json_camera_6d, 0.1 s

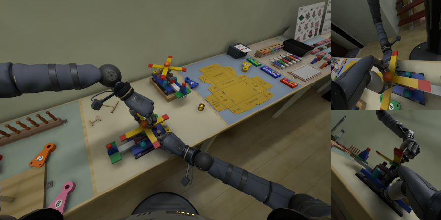R -43 157 627, -66 9 74, -55 -73 -40, 9, tips 15 35 124, 24 59 126, 7 59 125, -10 40 66, -22 39 59. L -87 53 551, 1 63 78, -93 -29 24, 25, tips 15 -28 124, 23 -67 125, 6 -67 125, -10 -43 56, -22 -42 51. Base. Head 0 52. Camera 622, 0 -62 -78
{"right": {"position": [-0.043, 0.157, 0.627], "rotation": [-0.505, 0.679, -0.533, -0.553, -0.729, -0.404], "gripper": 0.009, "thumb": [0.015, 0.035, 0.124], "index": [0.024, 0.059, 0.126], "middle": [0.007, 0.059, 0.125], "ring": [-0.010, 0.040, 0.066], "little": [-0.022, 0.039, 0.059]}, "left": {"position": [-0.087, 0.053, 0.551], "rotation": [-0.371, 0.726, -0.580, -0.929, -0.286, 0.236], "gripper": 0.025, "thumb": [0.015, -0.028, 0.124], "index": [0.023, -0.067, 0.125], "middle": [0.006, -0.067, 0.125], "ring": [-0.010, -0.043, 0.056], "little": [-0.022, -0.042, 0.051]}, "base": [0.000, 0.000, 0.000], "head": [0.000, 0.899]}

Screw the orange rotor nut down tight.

{"right": {"position": [-0.042, 0.163, 0.636], "rotation": [-0.506, 0.675, -0.536, -0.565, -0.730, -0.385], "gripper": 0.000, "thumb": [0.013, 0.036, 0.124], "index": [0.024, 0.059, 0.125], "middle": [0.005, 0.047, 0.120], "ring": [-0.010, 0.040, 0.066], "little": [-0.021, 0.040, 0.059]}, "left": {"position": [-0.086, 0.053, 0.553], "rotation": [-0.710, 0.550, -0.440, -0.704, -0.551, 0.448], "gripper": 0.010, "thumb": [0.016, -0.046, 0.119], "index": [0.022, -0.060, 0.123], "middle": [0.006, -0.059, 0.122], "ring": [-0.010, -0.042, 0.056], "little": [-0.021, -0.041, 0.051]}, "base": [0.000, 0.000, 0.000], "head": [-0.002, 0.896]}
